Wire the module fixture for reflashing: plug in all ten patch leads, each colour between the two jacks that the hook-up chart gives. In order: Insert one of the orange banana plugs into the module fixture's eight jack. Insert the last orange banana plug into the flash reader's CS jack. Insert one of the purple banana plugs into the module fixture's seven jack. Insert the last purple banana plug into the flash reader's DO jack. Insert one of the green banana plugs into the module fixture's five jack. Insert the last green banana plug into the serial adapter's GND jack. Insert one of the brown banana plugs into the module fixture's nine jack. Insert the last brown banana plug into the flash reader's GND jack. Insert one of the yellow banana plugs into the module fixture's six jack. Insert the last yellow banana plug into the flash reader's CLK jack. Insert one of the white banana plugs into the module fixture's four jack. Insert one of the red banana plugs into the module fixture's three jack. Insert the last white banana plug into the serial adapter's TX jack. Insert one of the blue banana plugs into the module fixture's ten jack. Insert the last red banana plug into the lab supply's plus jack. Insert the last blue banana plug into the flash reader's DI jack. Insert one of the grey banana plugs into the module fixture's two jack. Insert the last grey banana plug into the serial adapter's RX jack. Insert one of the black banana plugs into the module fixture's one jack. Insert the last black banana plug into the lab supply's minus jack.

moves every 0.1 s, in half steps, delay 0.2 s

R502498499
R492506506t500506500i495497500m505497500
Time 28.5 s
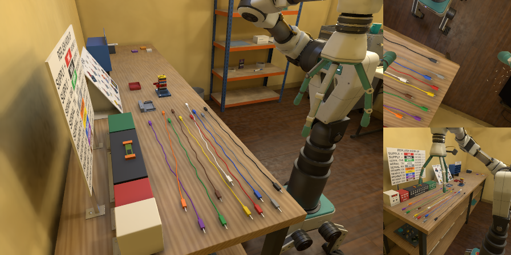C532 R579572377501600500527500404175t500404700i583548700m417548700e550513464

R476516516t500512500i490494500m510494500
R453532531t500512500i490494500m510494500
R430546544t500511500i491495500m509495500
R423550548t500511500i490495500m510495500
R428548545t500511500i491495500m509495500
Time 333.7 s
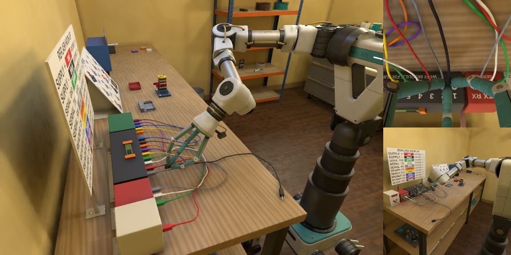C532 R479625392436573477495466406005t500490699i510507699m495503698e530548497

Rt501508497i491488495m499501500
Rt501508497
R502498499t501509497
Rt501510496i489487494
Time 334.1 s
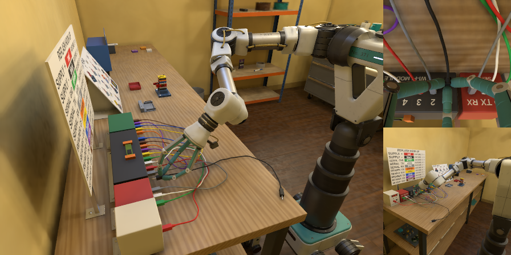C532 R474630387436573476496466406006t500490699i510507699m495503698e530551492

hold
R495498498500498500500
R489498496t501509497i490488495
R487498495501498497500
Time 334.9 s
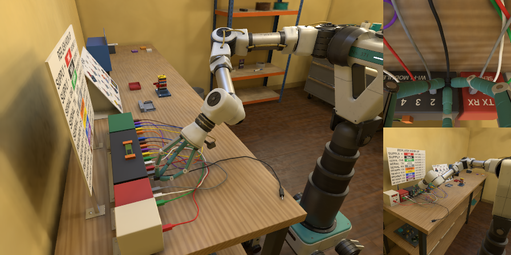C532 R472630387437573475497466406007t500490698i510507699m494504698e530551492

Rt500506499i493492497m502499499
Rm502499499
R500498500t500507498i492492497m503499499
Rt500509497i491491496m503498499
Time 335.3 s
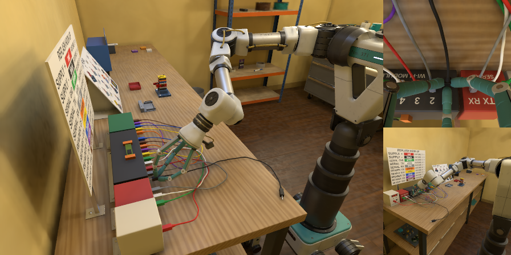C532 R471630386437573475497466406007t500489699i510507699m494503698e530551491

Rt500510496i489490495m504497498
R500500500499500503500t500514495i484485492m509495496
R502502499496500511500t501518493i479482489m515491493
R501502497495500513500t501519493i478481488m516491493
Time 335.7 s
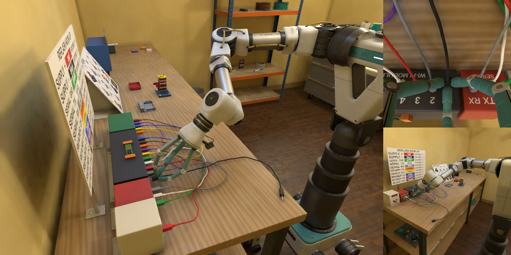C532 R471630386437573475497466406005t500489699i510507699m496503697e530551491

R496502497493500514500i477481488m514492493
R493500494496500511500
R488502494
R486500493t501519492m511494495
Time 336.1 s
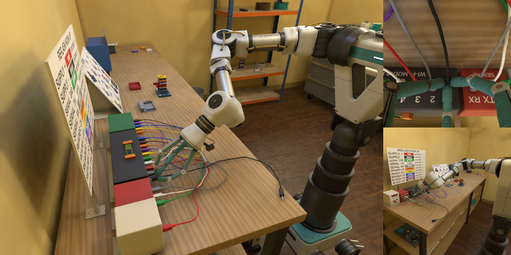C532 R470630386433569474499464407003t500490699i510506699m499501696e530553492

hold
Rt501519492i476482487m509495497
hold
hold
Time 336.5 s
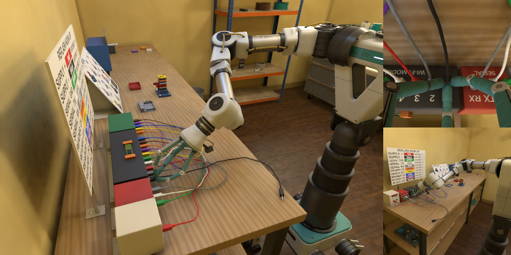C532 R469630386431567473500463407002t500490698i511505699m500500694e530554491

R502500499498502505500t500510497i488490495m504498499
R509502500496502511500t500501500i500500501m501500500
R517504503494504516500t500499500i501500500m499500500e502522504
R524504504493504519500t500499500i501500500m499501500
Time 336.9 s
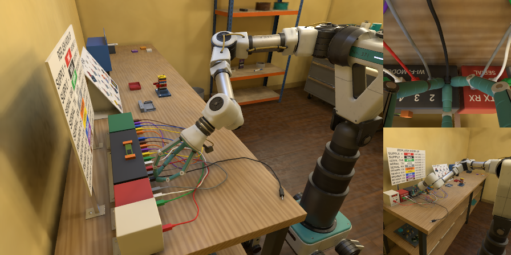C532 R469630386430566473500463407003t500489699i511506699m500500694e530555491

R529502504493504517500
R526500503493504514500
hold
Rm495502502
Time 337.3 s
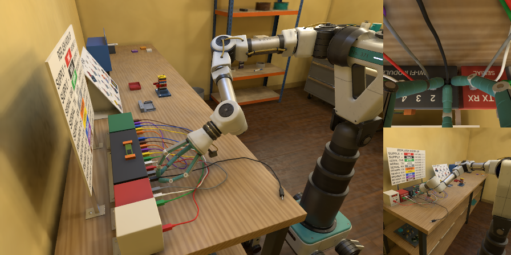C532 R472630387424559473501460409006t500488699i513506700m498501695e530558492

Rt500499500i500501499m492504503
Rt500498500m492504503
Ri500501500m494503503
hold
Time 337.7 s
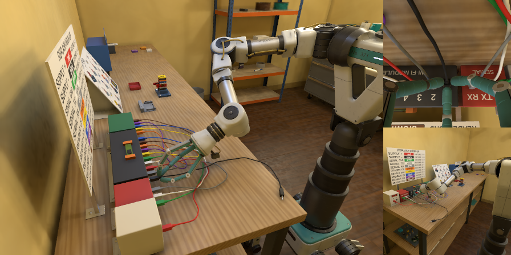C532 R473630387422556473502458409011t500487699i512507699m493504697e531560492

Rt500504500i496498500m502499501
Rm504498500
Ri496498500m504498500
Rt500504500i496498500m504498500
Ri496498500m504498500
